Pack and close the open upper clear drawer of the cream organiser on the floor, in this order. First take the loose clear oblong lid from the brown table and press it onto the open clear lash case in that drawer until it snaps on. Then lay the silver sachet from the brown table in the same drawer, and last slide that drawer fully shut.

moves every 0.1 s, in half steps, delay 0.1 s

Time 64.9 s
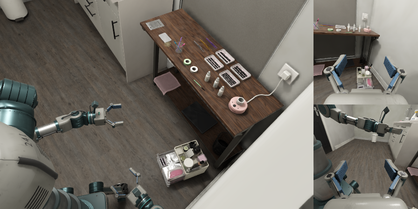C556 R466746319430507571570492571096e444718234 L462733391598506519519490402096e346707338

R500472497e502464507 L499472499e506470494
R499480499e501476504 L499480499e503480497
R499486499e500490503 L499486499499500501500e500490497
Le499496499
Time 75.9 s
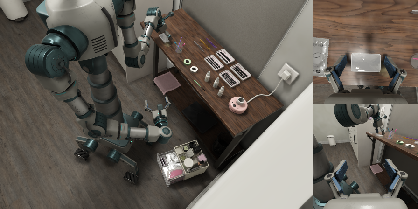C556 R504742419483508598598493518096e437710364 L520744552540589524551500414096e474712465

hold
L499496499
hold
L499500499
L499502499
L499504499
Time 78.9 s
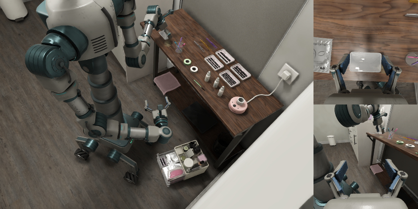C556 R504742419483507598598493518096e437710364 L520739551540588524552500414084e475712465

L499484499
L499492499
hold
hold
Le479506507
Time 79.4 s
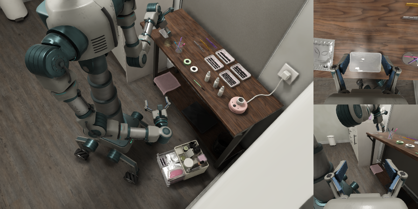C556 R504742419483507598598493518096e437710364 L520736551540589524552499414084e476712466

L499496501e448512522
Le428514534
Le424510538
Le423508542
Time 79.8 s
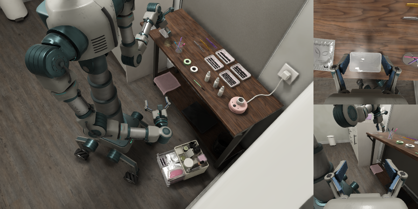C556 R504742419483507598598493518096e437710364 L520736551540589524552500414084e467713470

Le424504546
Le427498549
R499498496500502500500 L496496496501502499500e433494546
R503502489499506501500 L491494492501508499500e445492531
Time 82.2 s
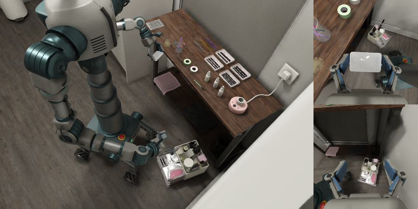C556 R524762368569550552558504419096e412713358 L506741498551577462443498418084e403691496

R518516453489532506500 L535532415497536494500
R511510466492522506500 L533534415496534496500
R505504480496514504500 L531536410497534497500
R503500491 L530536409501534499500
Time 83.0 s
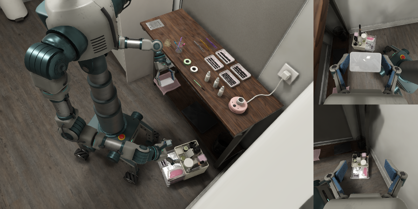C556 R528766357576557530537500407096e413713362 L520757459529574440410500456084e425706497

L516540406511522503500
L513540406513522504500
L511540408514520505500
L510538412513518504500
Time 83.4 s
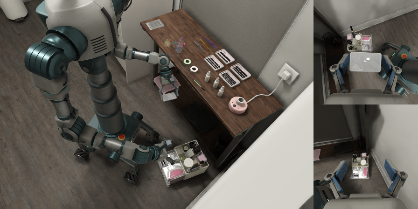C556 R528766357576557530537500407096e412713362 L524766438517580442404501473084e438712488

L509534419513516504500
L508526435511514503500
L505518452507510501500
L504510470504506501500
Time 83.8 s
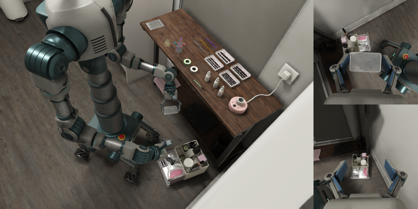C556 R528766357576557530537500407096e412713362 L526774421508585448401500485084e449714478

L500504483503504500500
L500500494
hold
hold
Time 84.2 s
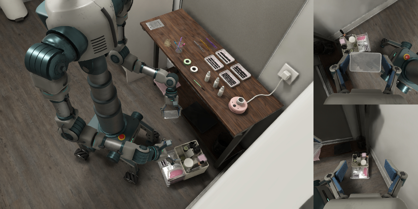C556 R528766357576557531537500407096e412713362 L527776416506587450401500489084e452714475

L499498501
hold
hold
R499496501 L500498503
R497494503
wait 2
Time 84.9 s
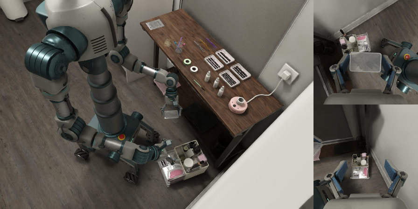C556 R528766357576557531537500407096e412713362 L527776416506587450401500489084e452714476

hold
R501498501 L499498501
R501502501 L499502501
R499508501e503512506 L499510501e503512503
R499516501e500522508 L499516501e503522503
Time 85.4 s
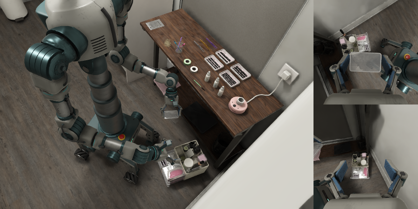C556 R528766357576557531537500407096e412713362 L527777416506587450401500489084e452714476

R499524501e502530507 L499522501e501528501
R499528501e502534507 L499528501e501532499
R499534501e502540507 L499536501e501538499
R499540501e502544507 L499540501e501542499
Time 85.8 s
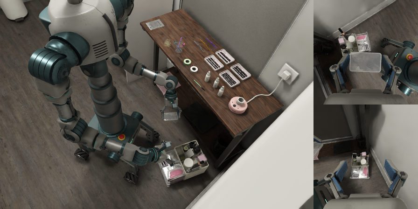C556 R528773357576557531537501407096e413719364 L526784417506587450401500489084e452720476

R500546500e504544507 L499546501e504544499
R497552500e506544506 L499552501e504542499
R499546501e503542506 L499546501e504542499
R499540501e501542504 L497540500e501542499
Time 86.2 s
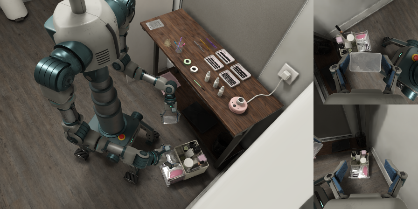C556 R528784357576557531537501407096e413729365 L526794417506587450401500489084e452729476

R499538501e501542504 L497538500e501542499
R497540500499500501500e501542504 L499540501499500501500e501542499
R499538501e501542504 L499540501e504542499
R499536501e500542503 L499536501e501542499
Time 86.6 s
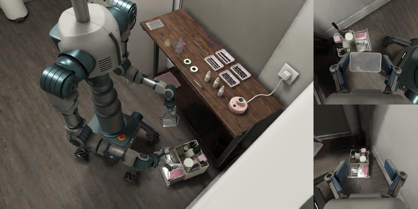C556 R528793357576558530537500407096e414738366 L526804417505586450401499489084e452738476

R499538501e500542503 L499538501e500542500
R499538501e500542503 L499538501501500501500e501542499
R499540501e503542503 L497540500e501542499
R499540501e503542503 L497540500e500542500
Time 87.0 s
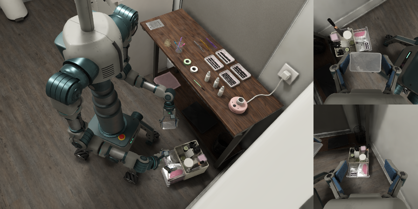C556 R528802357576558530537500407096e413747367 L526812417505587450401499489084e452747476

R499538501e501542501 L499538501e499542501
R499540501e503544503 L499540501e500542500
R499540501e503544503 L499540501e500542500
R499538501e501544501 L499538501e500542500
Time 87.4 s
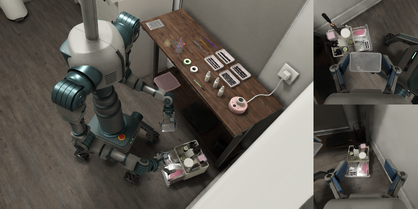C556 R527810358575558530537500407096e414756367 L526821417504587451401499489084e452755476

R497542500e501544501 L499542501e500542500
R497542500e503544503 L499542501e501542499
R499538501e503544503 L499538501e501542499
R499538501501500501500e503544503 L499540501e501542499
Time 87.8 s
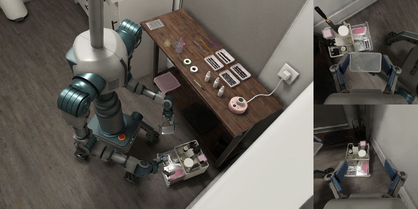C556 R527821358575558530537500407096e414766368 L526831417504587450401499489084e452765476

R499540501e503544503 L497542500e501542499
R499542501e503544503 L497542500e501542499
R499538501e501542501 L500538500e501542499
R499540501e501542501 L500540500e503542500
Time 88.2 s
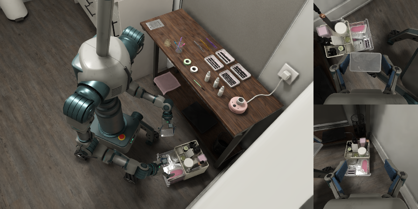C556 R527830358575559531537501407096e414775369 L525841417504587451401498489084e452773476

R500540500e503542503 L499540501e501542499
R500540500e503542503 L499542501e501542499
R500538500e501542501 L497540500e501540499
R499538501e501542501 L499538499e501540499
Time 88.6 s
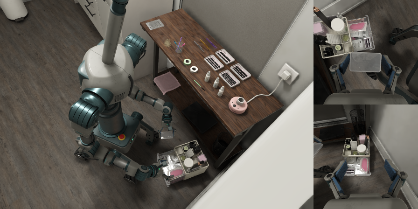C556 R527838358575559531537501407096e414784369 L525849417504587451401498489084e452782476

R499538501e501542501 L500536500e503540497
R500538500e503542503 L500538500e504540499
R500538500e503542503 L499540501e503540500
R500536500e503542503 L500538500e503540500
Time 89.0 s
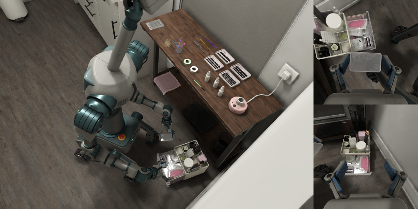C556 R527847358575559531537501407096e414793370 L525857417504587451401498489084e452791475

R500536500e503542503 L500536500e503540497
R500538500e503542503 L500536500e503540497
R501538501499500499500e503542503 L500538500e503540497
R503534500e503542503 L503536500e504540499
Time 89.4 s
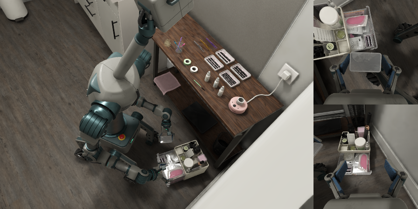C556 R527857358575559531537501407096e414802370 L525867417504587451401498489084e452799475

R501528499e503540503 L503530500e503540500
R501520499500500497500e503536503 L501524499499500499500e501536499
R503514500e503526503 L503516497e501526499
R503508500e506516503 L504508499500500497500e504516499
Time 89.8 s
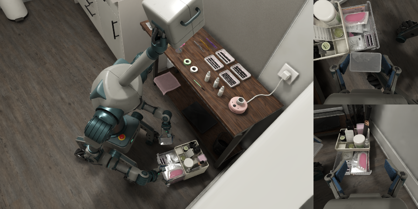C556 R528863357576558531537500407096e415811371 L526874417505587450401499489084e452807475

R501502499
R500500500 L500500500
hold
R499500501 L499500501
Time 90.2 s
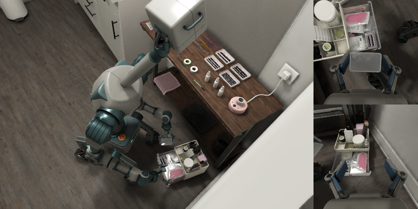C556 R528863357576557531537500407096e415813371 L527874416506587450401500489084e452809475

hold
hold
R503500503
R510500504501500499494
R524500510504502499500
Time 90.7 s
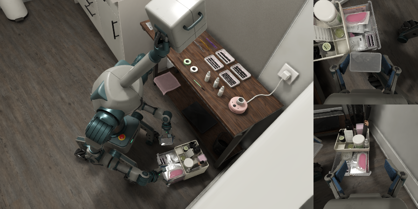C556 R529864357576557531537500407096e416813371 L527875416506587450401500489084e452809475

R538500515506502500487
R555502520508502500500
R570504526511502500492
R577504527513502498500
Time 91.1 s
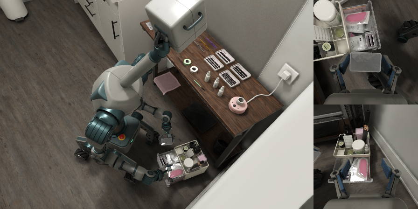C556 R539865361577555533536505407081e423814372 L527875416506587450401500489084e452809475

R581504528513502498492
R578504529511502500500
R578506529511502500497
R570508526510502501500
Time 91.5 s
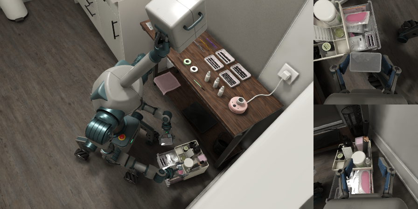C556 R556866367578551537535514407067e439815373 L527875416506587450401500489084e452809475

R558510523507502501500
R547514521
R543518519503500500500
R540520519
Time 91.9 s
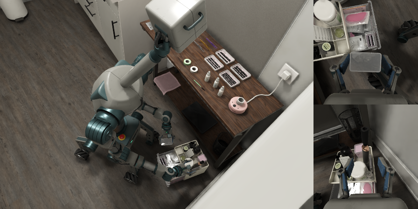C556 R569870372578549539534518408066e453814373 L527875416506587450401500489084e452809475

R538520518
R534520516
R528516514
R524514512
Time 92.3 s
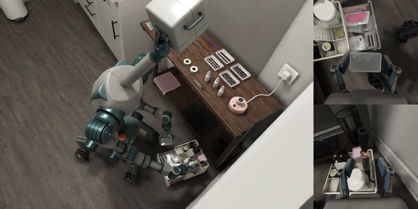C556 R577874375578549540535519408066e464811371 L527875416506587450401500488084e452809475

R521512512
R519510510
R516506507
R509502506
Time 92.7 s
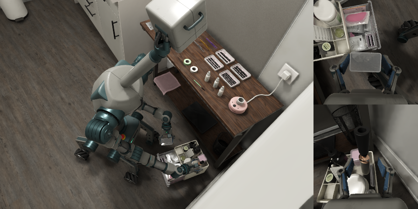C556 R582878378578549540535519408066e472808371 L527875416506587450401500489084e452809475

hold
hold
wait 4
R499494499
hold
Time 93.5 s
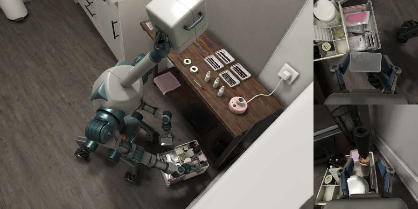C556 R583878379578549540535519408066e475807370 L527875416506587450401500489084e452809475

R499496499
R499496499500502500500
hold
R499494501500500500491
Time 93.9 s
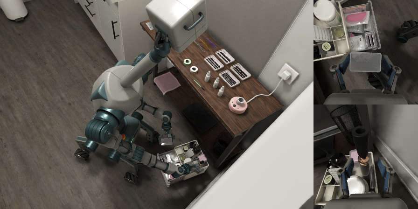C556 R583878378578549539534519408066e474807370 L527875416506587450401500489084e452809475

R496494504
R496494507
hold
hold
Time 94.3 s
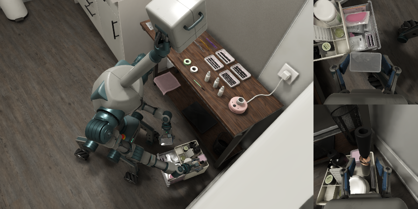C556 R583878379578549539534519408057e474807371 L527875416506587450401500489084e452809475

R497496500500500500490
hold
hold
hold
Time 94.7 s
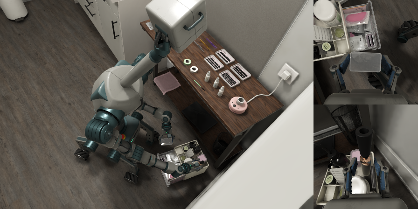C556 R583878379578549539534519408047e474807371 L527875416506587450401500489084e452809475

R499496501499500499491
hold
hold
hold
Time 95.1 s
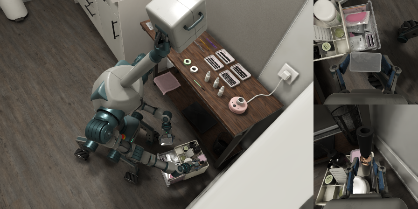C556 R583878379578549539534518408038e474807371 L527875416506587450401500489084e452809475

R499494499500500500494
hold
hold
R499496501500500500496
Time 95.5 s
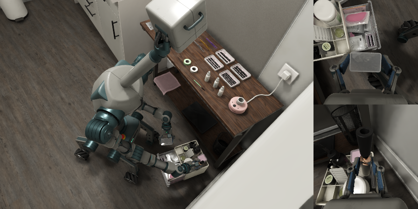C556 R583878379578549539534518408032e473807371 L527875416506587450401500489084e452809475

hold
hold
R497496500500500500496
hold
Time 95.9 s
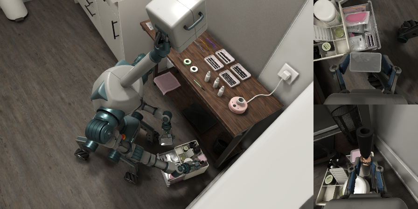C556 R583878379578549539534518408027e474807371 L527875416506587450401500489084e452809475

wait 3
R499496501499500499500
R497496503
R497496506494500497500
R496494507491500497500
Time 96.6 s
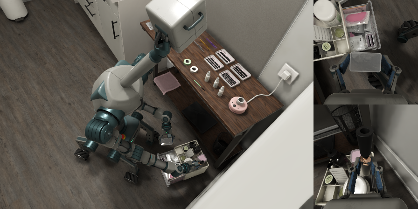C556 R582878380578549538534517408026e473807372 L527875416506587450401500489084e452809475

R496494510490500496500
R496496510489500495500
R496496510489500495500
R494496509489500495500
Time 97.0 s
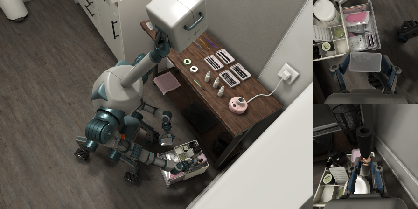C556 R582878382580550535535510407026e471808374 L527875416506587450401500489084e452809475

R494496509490500496500
R496496507491500497500
R497496506494500497500
R499496504496500499500
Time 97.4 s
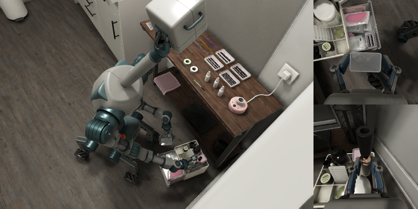C556 R581878383581550531535501406026e469809377 L527875416506587450401500489084e452809475

hold
hold
R499496499500500500505
R499496499500500500503
